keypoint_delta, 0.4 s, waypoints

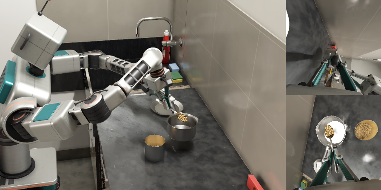R 127 973 1619, 29 95 10, -69 28 -67, 8. L 150 1017 1732, 65 22 -73, 7 -97 -24, 21. Camera 2001, 1 49 87, 100 -1 0

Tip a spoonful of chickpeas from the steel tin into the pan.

R508498440485476575494480590 L500501500498516505501475494
